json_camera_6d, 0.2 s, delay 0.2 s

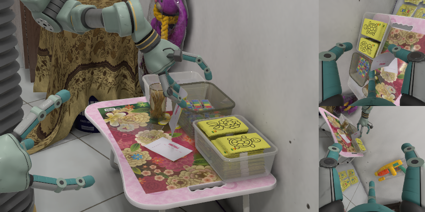R -165 58 865, 59 -26 76, 77 -11 -63, 142, tips 0 -82 147, 71 41 147, -71 41 147. L 72 -42 1335, 61 70 37, -33 66 -68, 91, tips 0 51 146, 51 -29 146, -45 -26 146. Camera 1001, 3 -90 -43
{"right": {"position": [-0.165, 0.058, 0.865], "rotation": [-0.249, -0.958, -0.139, 0.768, -0.109, -0.631], "gripper": 0.142, "thumb": [0.000, -0.082, 0.147], "index": [0.071, 0.041, 0.147], "middle": [-0.071, 0.041, 0.147]}, "left": {"position": [0.072, -0.042, 1.335], "rotation": [0.718, -0.287, -0.634, -0.335, 0.656, -0.676], "gripper": 0.091, "thumb": [0.000, 0.051, 0.146], "index": [0.051, -0.029, 0.146], "middle": [-0.045, -0.026, 0.146]}}

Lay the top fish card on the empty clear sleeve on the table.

{"right": {"position": [-0.165, 0.058, 0.865], "rotation": [-0.250, -0.958, -0.138, 0.768, -0.109, -0.631], "gripper": 0.142, "thumb": [0.000, -0.082, 0.147], "index": [0.071, 0.041, 0.147], "middle": [-0.071, 0.041, 0.147]}, "left": {"position": [0.013, -0.033, 1.417], "rotation": [0.597, -0.204, -0.776, -0.541, 0.611, -0.578], "gripper": 0.091, "thumb": [0.000, 0.051, 0.146], "index": [0.051, -0.029, 0.146], "middle": [-0.044, -0.025, 0.146]}}
